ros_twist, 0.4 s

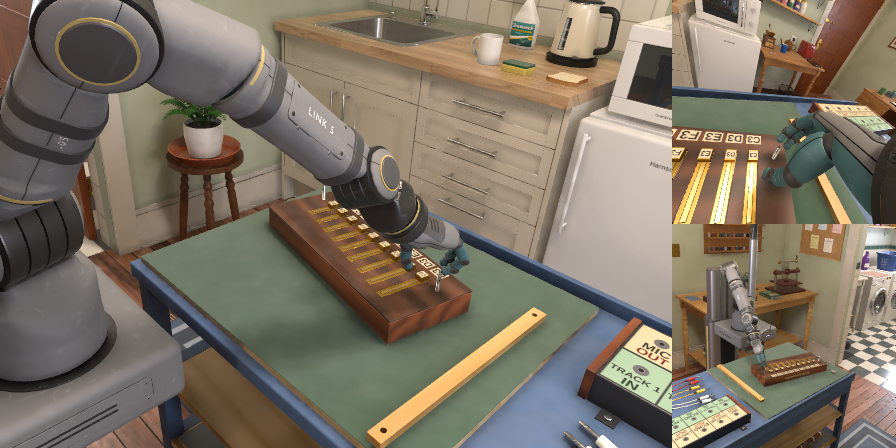R 501 -206 104, 27 29 -92, 72 -69 -1, 38, tips 13 14 104, 20 65 105, 5 65 105. Base. Camera -72 -576 540, 63 60 -49, 71 -70 5

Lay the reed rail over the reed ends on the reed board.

twist: {linear: {x: -0.070, y: -0.151, z: -0.048}, angular: {x: -0.23, y: 0.48, z: -1.11}}
gripper: {position: 0.027}
thumb: {thumb_x: 0.000, thumb_y: 0.009, thumb_z: 0.000}
index: {index_x: 0.000, index_y: -0.011, index_z: 0.000}
middle: {middle_x: 0.000, middle_y: -0.007, middle_z: 0.000}
cmd_vel: {linear: {x: 0.000, y: 0.000}, angular: {z: 0.000}}
